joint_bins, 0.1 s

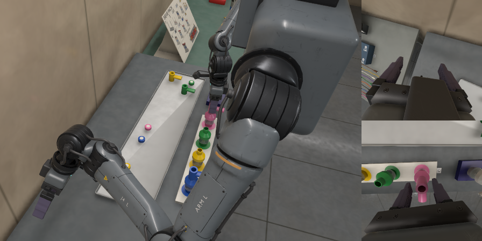R joints 61 82 -126 129 -34 -37 -72, 156 -359 128, 0 0 -100, 15 -99 0, 53. L joints 12 29 -34 106 32 -95 8, 502 299 221, 33 35 -88, 16 -94 -31, 94. Torso joints 652. Base. Camera 101 701 1010, 12 -72 -68, -96 -25 9

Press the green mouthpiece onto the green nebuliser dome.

134 138 134 136 114 131 132 143 128 128 128 128 128 128 128 255 128 128 128 128
